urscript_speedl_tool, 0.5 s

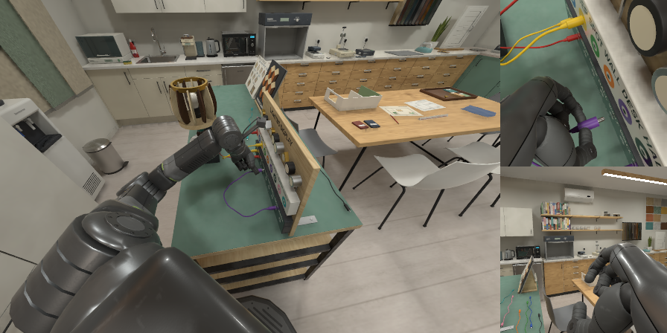R 496 156 50, -43 49 76, 44 -62 65, 15, tips 17 25 107, 17 68 108, 6 43 75, -10 40 66, -22 39 60. L 25 448 433, 47 82 -32, 15 -43 -89, 1, tips 18 -35 106, 19 -56 108, 6 -45 61, -10 -43 54, -22 -43 50. Base. Head 35 44. Camera 609, 0 69 72, 100 0 0

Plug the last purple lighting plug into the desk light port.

speedl(in_tool([0.000, 0.000, 0.000, 0.00, 0.00, 0.00]), a=5) # right
rq_move(214) # right
set_thumb([0.000, 0.000, 0.000]) # right
set_index([0.000, 0.000, 0.000]) # right
set_middle([0.000, 0.000, 0.000]) # right
set_ring([0.000, 0.000, 0.000]) # right
set_little([0.000, 0.000, 0.000]) # right
speedl(in_tool([0.027, 0.005, 0.005, 0.01, -0.05, 0.00]), a=5) # left
rq_move(254) # left
set_thumb([0.000, 0.000, 0.000]) # left
set_index([0.000, 0.000, 0.000]) # left
set_middle([0.000, 0.000, 0.002]) # left
set_ring([0.000, 0.002, 0.002]) # left
set_little([0.001, 0.002, 0.002]) # left
set_base([0.000, 0.000, 0.000])
set_head([0.00, 0.00])
